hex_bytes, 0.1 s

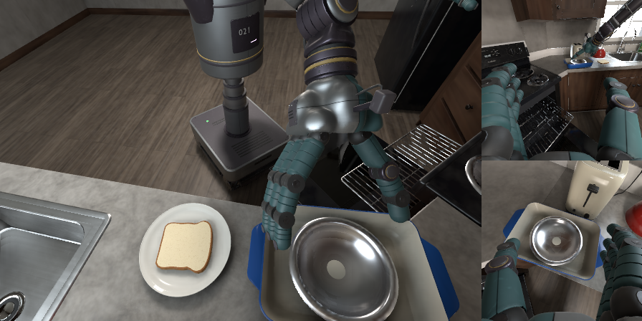R 148 377 167, 4 65 -76, -98 -13 -16, 202, tips 0 -119 232, 37 117 235, 0 117 235, -37 117 235. L 549 244 806, -26 7 -96, -96 4 27, 202, tips 0 120 232, 37 -117 234, 0 -117 234, -37 -117 234. Camera 1424, -5 78 62, 100 6 0

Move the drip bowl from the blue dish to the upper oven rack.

8027CA81A7EF81881A0008008008008008008008008008008008008007FD80180C800800800000800800800800800800800800800800800800
